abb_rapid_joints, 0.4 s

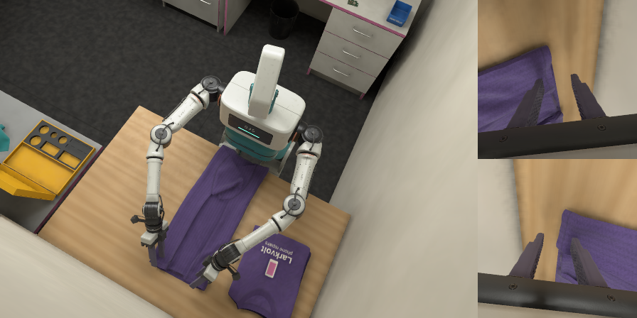R joints 89 15 -102 45 -80 44 -66, 754 -92 857, 51 32 -80, -85 3 -53, 48. L joints 88 15 -98 45 -84 46 -64, 751 92 858, 50 -31 -81, 86 4 51, 48. Torso joints 296. Base. Camera 865 214 2456, -39 -13 -91, -47 88 8
T_ROB_R: MoveAbsJ [88.7,15.0,-101.8,44.9,-79.7,43.5,-65.5], vmax, fine, tool0;
T_ROB_R: g_MoveTo 47.9;
T_ROB_L: MoveAbsJ [87.5,15.4,-97.6,45.3,-83.9,46.3,-64.0], vmax, fine, tool0;
T_ROB_L: g_MoveTo 48.3;
Set_torso [296.1];
Set_base [0.0,0.0,0.0];

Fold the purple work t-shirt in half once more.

T_ROB_R: MoveAbsJ [86.9,14.0,-102.2,43.5,-80.5,42.1,-67.7], vmax, fine, tool0;
T_ROB_L: MoveAbsJ [85.5,14.4,-97.6,43.7,-84.2,44.8,-67.1], vmax, fine, tool0;
Set_base [-0.1,0.0,0.0];
